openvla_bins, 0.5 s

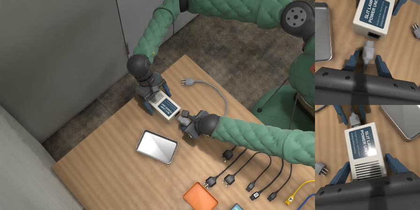R 8 -12 1604, 39 66 64, -71 66 -25, 95. L 123 76 1577, -35 0 94, 65 -72 25, 46. Camera 1506, -3 -39 -92

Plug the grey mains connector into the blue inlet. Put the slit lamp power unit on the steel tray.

129 129 129 128 128 128 127 127 128 130 128 128 128 14
